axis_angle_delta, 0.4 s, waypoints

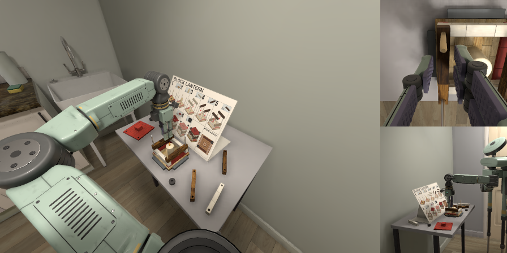R 678 200 917, 0 0 -100, -59 -81 0, 25. Base. Head 9 39. Camera 241 14 1338, 76 12 -63, 16 -99 0

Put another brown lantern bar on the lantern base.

position: -0.7 -3.9 7.1; rotation: 0.00 -0.01 -1.00 16.3
